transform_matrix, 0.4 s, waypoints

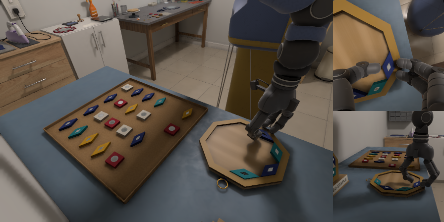R 620 49 25, 0 0 -100, -84 54 0, 32, tips 0 -28 159, 15 26 160, -15 27 161. Camera 1104 -26 461, -67 -38 -64, -46 89 -5
matrix: -0.538 -0.843 0.005 0.620 -0.843 0.538 -0.001 0.049 -0.002 -0.005 -1.000 0.025; gripper: 0.032; thumb: 0.000 -0.028 0.159; index: 0.015 0.026 0.160; middle: -0.015 0.027 0.161

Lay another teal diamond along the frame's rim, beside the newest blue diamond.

matrix: -0.617 -0.787 0.004 0.617 -0.787 0.617 0.001 0.019 -0.003 -0.003 -1.000 0.045
